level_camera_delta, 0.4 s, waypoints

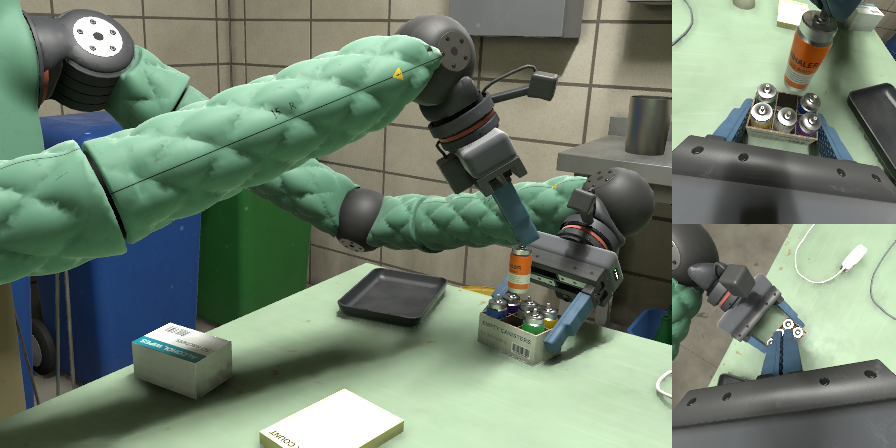R 205 205 685, 53 85 1, 2 0 -100, 2. L 215 321 695, -64 57 -51, -62 0 78, 76. Camera 347, 0 28 96, 100 -1 0

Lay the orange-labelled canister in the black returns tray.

R382523598492471546498 L500500500500500500496
